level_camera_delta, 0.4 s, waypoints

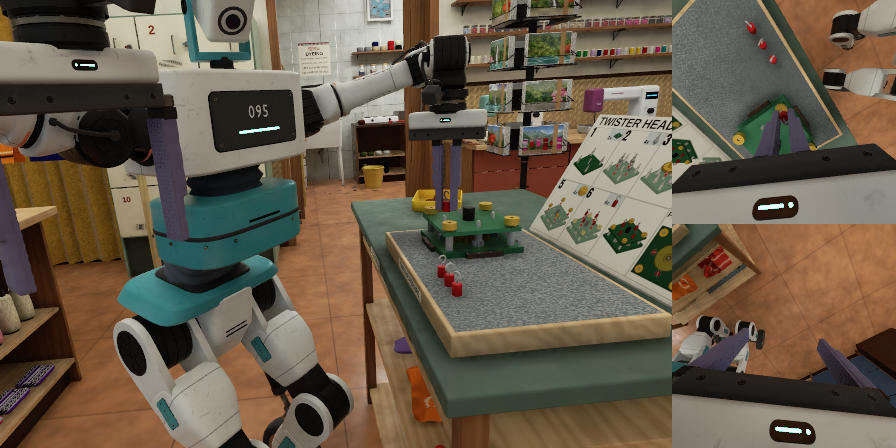R -208 115 361, 0 100 0, -57 0 -82, 128. L 194 197 779, 0 100 -1, -92 0 38, 14. Base. Camera 333, -2 28 96, 100 6 0

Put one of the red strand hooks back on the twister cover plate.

R500499500500500500500 L546501590501500500486 B500500500
